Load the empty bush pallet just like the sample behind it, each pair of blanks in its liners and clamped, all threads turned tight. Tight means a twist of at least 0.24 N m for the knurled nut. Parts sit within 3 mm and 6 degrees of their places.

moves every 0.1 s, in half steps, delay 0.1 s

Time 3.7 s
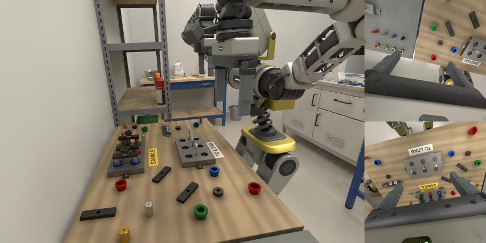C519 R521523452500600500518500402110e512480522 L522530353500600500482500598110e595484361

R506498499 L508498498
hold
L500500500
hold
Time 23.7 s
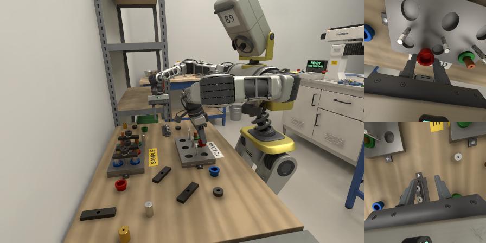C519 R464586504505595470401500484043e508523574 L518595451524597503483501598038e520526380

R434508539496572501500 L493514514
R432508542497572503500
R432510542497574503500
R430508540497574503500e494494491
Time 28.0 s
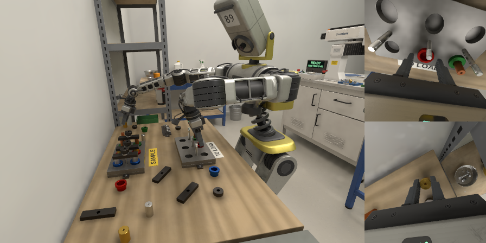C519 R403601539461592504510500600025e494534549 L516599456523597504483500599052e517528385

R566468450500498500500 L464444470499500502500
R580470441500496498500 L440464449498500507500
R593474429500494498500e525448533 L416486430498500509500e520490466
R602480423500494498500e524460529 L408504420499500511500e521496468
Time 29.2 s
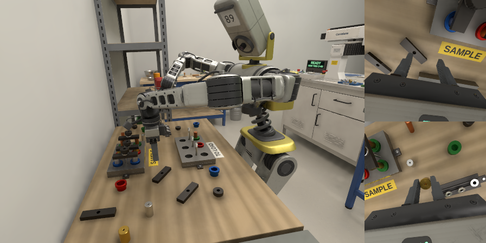C519 R460587497461592498495500600025e502511562 L468594415502600500483500599057e524526373

R600484421500492498500 L409524426497500513500
R602484421500490498500e480476422 L420524436499500511500
R602484421500492500500e482472412 L433522447498500509500
R602484423500492500500e486478403 L454520464
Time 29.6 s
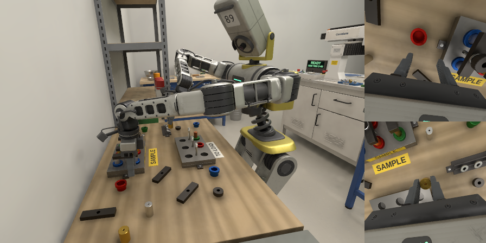C519 R482584480461592496489500599025e498507549 L449599399495600499483500599057e520532379

R602486423500494498500e492480395 L472518480
R600494423500494498500e498484387 L485510491
R593508429500494500500
R568538450
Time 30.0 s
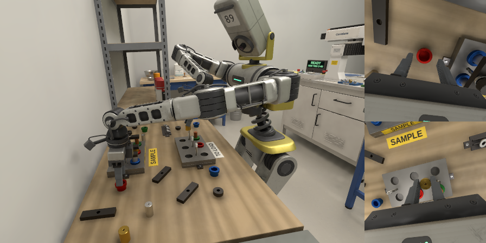C519 R504581463461592494485500599025e497502527 L442602393493600499483500599057e517536385

R538562472
R515560488
R505542495
R502520500
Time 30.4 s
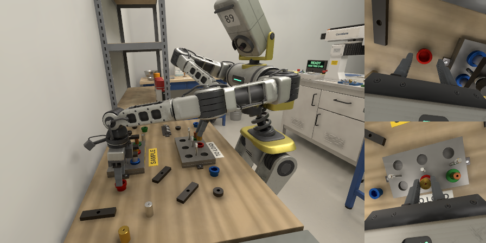C519 R514591456461592494483500599025e496508510 L442602393492600499483500599057e517535385

hold
hold
hold
hold
R500502500 L500502498
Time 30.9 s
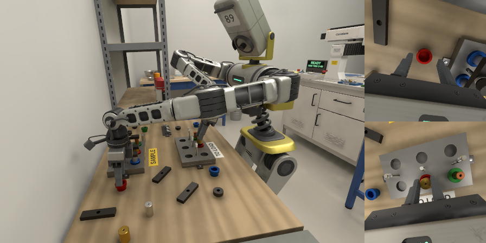C519 R514594456462592493483500599025e496510510 L442602393492600499483500599057e517535385

R500504500 L497506495
R500508500 L497510497
R500510500 L500512500
R500510500 L500512500
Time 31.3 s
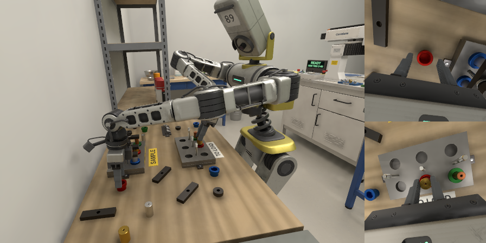C519 R514595456461592493483500599025e496510509 L442603392492600499483500599057e517536386

R500508500 L500512500
R500508500 L500512500
R500508500 L500510500
R500508500 L500506500
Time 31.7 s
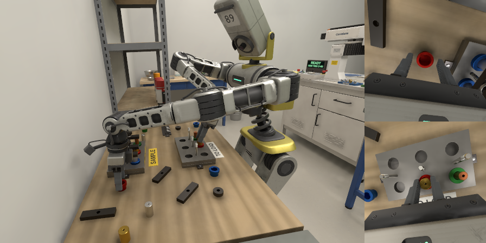C519 R514597456462592493483500599025e495512509 L442606392492600499483500599057e517538386

R500510500 L500504500500500500460
R500510500 L500502500500500500460
R500508500 L500500500500500500460
R502506500 L500500500500500500490
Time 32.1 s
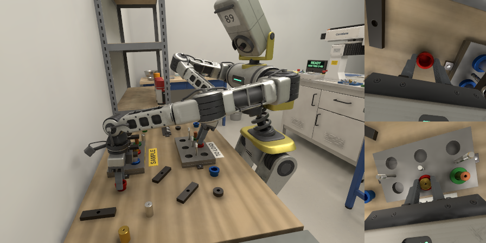C519 R514600456462592494483500599025e495513508 L442607392492600499483500599039e516538387

R502504500500500500513 L500500500500500500490
L500500500500500500490
hold
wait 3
R500480500e503480505 L505480505
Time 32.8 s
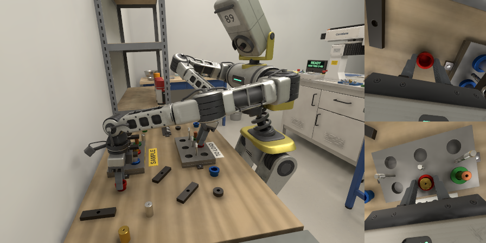C519 R514600456462592494483500599038e495514507 L442607392492600499483500599039e516538387

R497462505e506466515 L512460514
R493454529501500498500 L532454535
R485456553500500494500 L554462559
R478468578501500489500 L570472575e530458455
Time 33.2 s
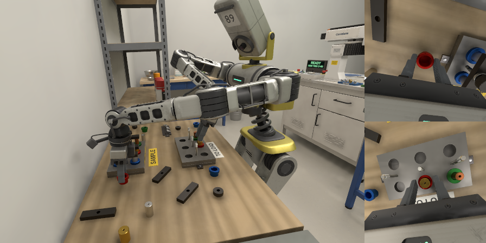C519 R514594458462592494483500599038e496509512 L445600396492600498483500599039e519534382

R478484600504500483519 L582480587
R481498614505500478500 L589490593
R486506617504500474500e529510656 L590496595
R492512617505500472500e546516651 L590498597
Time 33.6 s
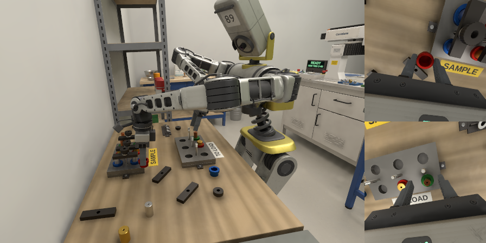C519 R509590478473596495483500599057e496506540 L461596413492600498483500599039e524527374

R501514617507500469500e559526644 L590500597
R507516618507500469500e571534635 L590502595
R513518616505500472500e582550622 L590504595
R519520615506500474500e592566611 L584506588
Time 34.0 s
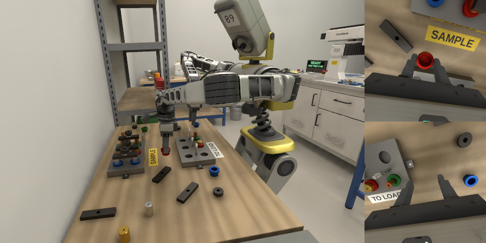C519 R509592503495600499483501599057e508512571 L480596434492600498483500599039e523524376

R524522613506500476500e601572596 L573508578
R528524602506500482500e599560574 L554510561
R527526584505500486500e585550551 L537512540
R521524561504500491500e564540533 L519510520
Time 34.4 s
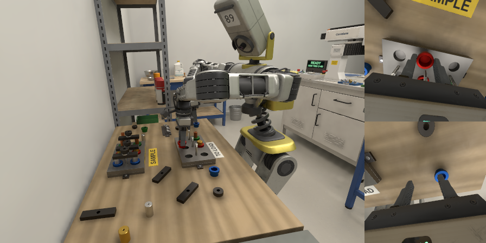C519 R514597526512599501483501599057e530526592 L496597450492600498483501599039e518524384

R512522540e541524516
R505516521e520510507
Re506502500 L500500500
L500500500
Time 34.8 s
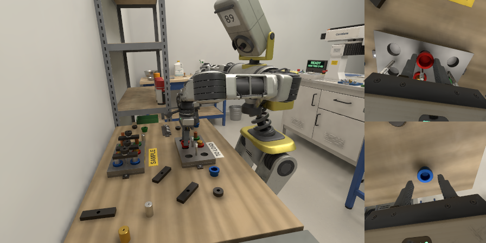C519 R517602536516599502483501599057e540531597 L498599453492600498483500599039e517525386

R500500500
hold
R500502500 L500502500
R498504499 L500504500
R498506499 L500506500
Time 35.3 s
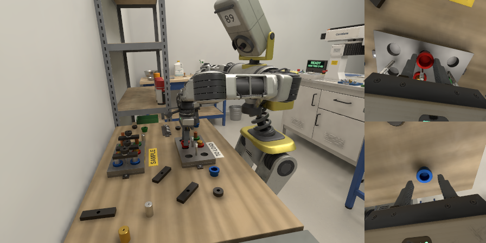C519 R517602536516599502483500599057e540531597 L498599453492600499483500599039e517525386

R500508498 L500508500
R500508500 L500510500
R500508500 L500510500
R500508500 L500510500
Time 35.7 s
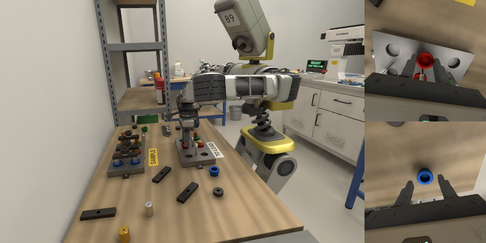C519 R517603536516599503483500599057e539531597 L498600453492600498483500599039e517526386

R500510500 L500510500
R500510500 L500510500
R500508500 L500510500
R500506500 L500508500
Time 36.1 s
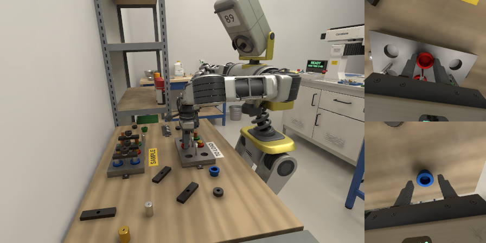C519 R517605536516599502483500599057e539532597 L498603453492600498483500599039e517527386

R500504500
L500502500
hold
R500500500500500500460 L500500500500500500513
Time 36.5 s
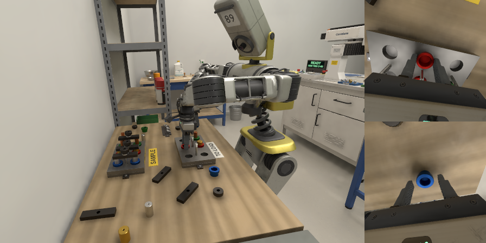C519 R517606536516599502483500599057e538532597 L498604453492600499483500599039e516528386

R500500500500500500460
R500500500500500500460
R500500500500500500490
R500500500500500500490
R500500500500500500490
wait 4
R500480498 L500480500
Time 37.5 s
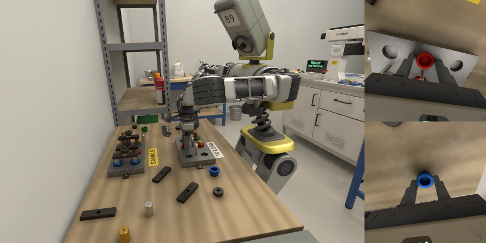C519 R517606536516599502483500599039e538532597 L498604453492600499483500599052e516528386

R498456490 L498462492
R497434462 L485456458e522470464
R493426432 L472466421e539474434
R490436403 L461478394e549484426
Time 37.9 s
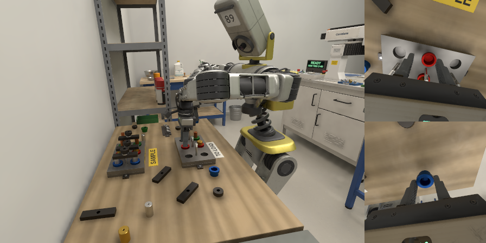C519 R516594528515599502483500599039e532528593 L495596445492600499483500599052e521523379

R490456385 L459490385
R491474376 L459498385
R494484371 L458502383500500500491
R498492370 L458502383
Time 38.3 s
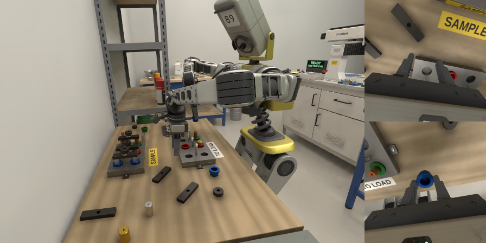C519 R514587506516599503483499599039e512520578 L488595423492600499483500599051e530523367

R500496370 L458502383e542504463
R502498370 L459504385e536504470
R505498371 L459504385e531508476
R507502370 L458504383e521506484
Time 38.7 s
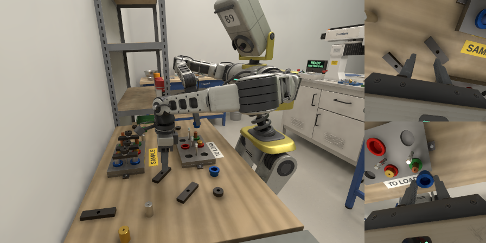C519 R515586478516599503483499599039e496516550 L479595398493600499483499599043e539525358

R508506370 L458502383
R509514372 L459502385
R512522377 L460504384
R511534396 L459506385
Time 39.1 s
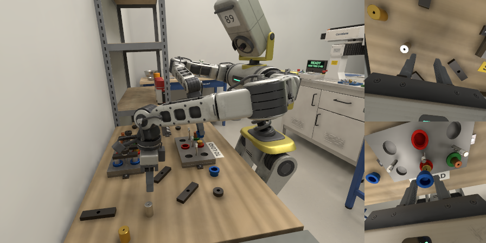C519 R517588451516599503483499599039e492518521 L470596373492600499483499599043e543527356

R509546419 L460508389
R502546452 L463508402
R499538480 L469510417
R497522495 L478512444
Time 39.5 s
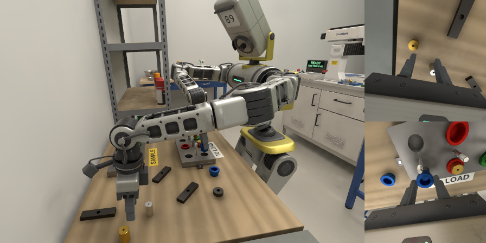C519 R520596436516599503483500599039e495524504 L462598350492600500483499599043e538531359

R498508499 L485514467
L492508485
hold
L498500500
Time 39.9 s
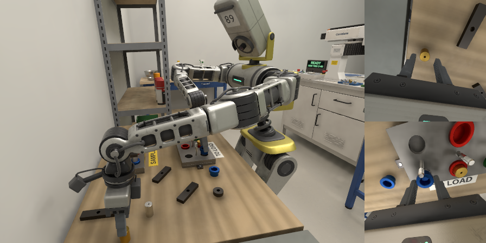C519 R519598436516599502483500599039e495526503 L459600343492600499483499599043e532535364

hold
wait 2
R500504500 L498504499
R500506500 L497506495
R500508500 L497508497
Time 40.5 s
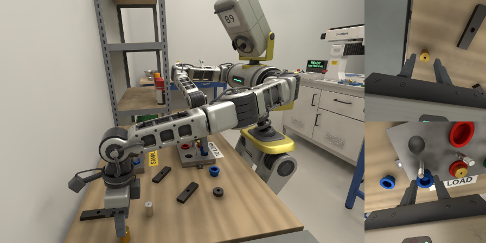C519 R519599436516599502483500599039e495526503 L459600343492600499483500599043e532535364

R500508500 L500508498
R500510500 L500508500
R500510500 L498508500
R500510500 L498510500
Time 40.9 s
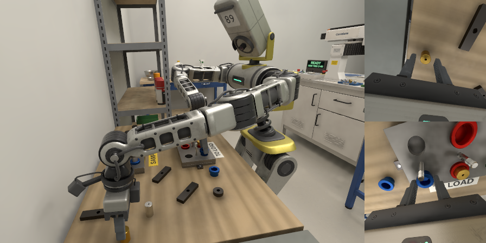C519 R519600436516599503483500599039e495527503 L459602342492600499483500599043e531536365

R500510500 L500510500
R500510500 L500510500
R500510500 L500508500
L500508500
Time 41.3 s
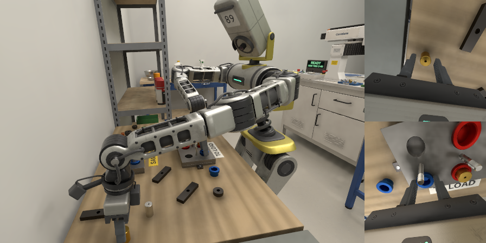C519 R519603436516599503483500599039e495528502 L459604342492600499483500599043e530537366

R500504500500500500513 L500508500
L500508500
hold
hold
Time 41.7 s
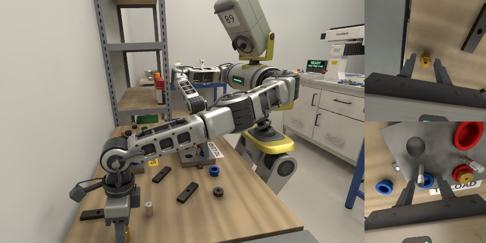C519 R519603436516599502483500599052e495529502 L459606342492600499483500599043e530538366

L500500500500500500460
L500500500500500500460
L500500500500500500468
hold
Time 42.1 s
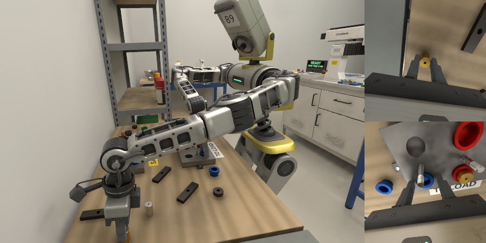C519 R519603436516599502483500599052e495529502 L459606342492600499483500599025e530538366

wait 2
R500480500 L501480504e502482493
R497458503 L504460509
R487440514 L513446534
R476430527 L521444561
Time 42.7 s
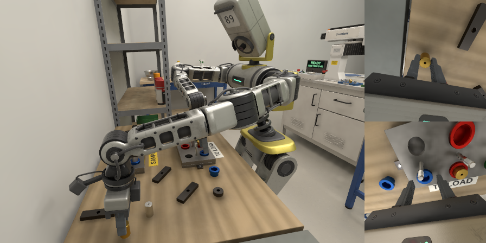C519 R519598437516599502483500599052e495526503 L459600344492600499483500599025e531535365

R458436546500500502500 L530452585
R437454568 L537466604
R422476584501500504500 L541478615e528474481
R417492589499500504505 L542486619e518478489
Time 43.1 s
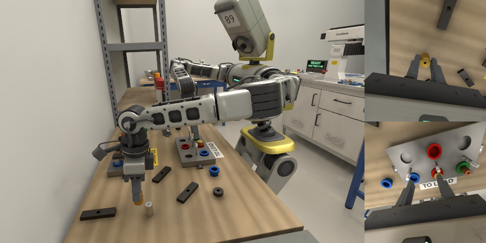C519 R508586448515599502483500599052e492519515 L466592363492600498483500599025e541527357

R418504591499500504500 L543494621e504482499
R417512589499500504500 L543498621
R419514588500500506500 L541498620
R419516588501500506500 L542498619
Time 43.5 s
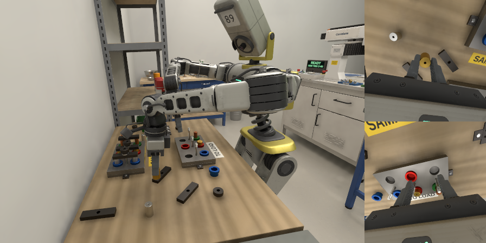C519 R490587467511599501483501599057e492519535 L475590389492600498483500599025e543523356

R419516588501500506500 L543498621
R417518587500500506500 L542500619e459486535
R417518589500500506500 L542500619
R417516589500500506500 L542500619
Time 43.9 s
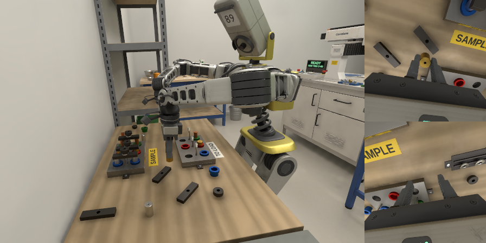C519 R472590486507600501483500599057e495522550 L484590414492600498483500599025e537522361

R417516587500500506500 L542502619
R417518587500500506500e514508531 L540504618e445492568
R419520587500500506500 L538508608e448494573
R421520586500500506500 L534510593e457500567
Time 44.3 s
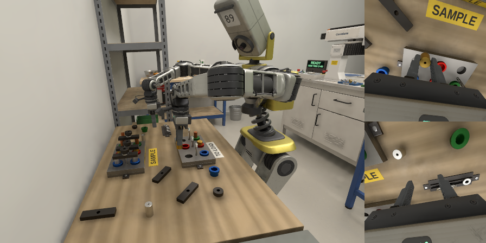C519 R455594505503600500483500599057e498525559 L493591439492600498483500599025e525520373

R429524578 L526514570e468506553
R439526567501500504500 L517518543
R454524547 L507516521
R472524528
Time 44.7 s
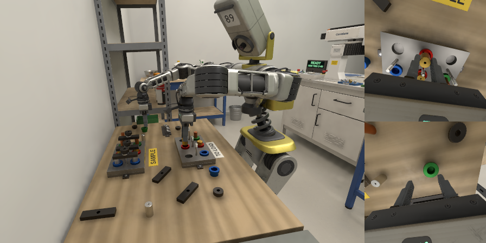C519 R440599521501600500483500599057e498528560 L498594453492600499483500599025e518521385

R486516512
R495508503
hold
hold
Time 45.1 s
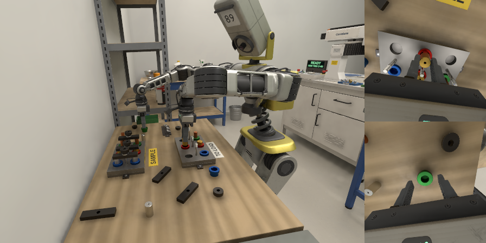C519 R437602524500600500483500599057e498530559 L498595453492600499483500599025e517521385

hold
L500500500
R502504500 L500502500
R502508500 L500506500
R500510500 L500508500
R500510500 L500510500
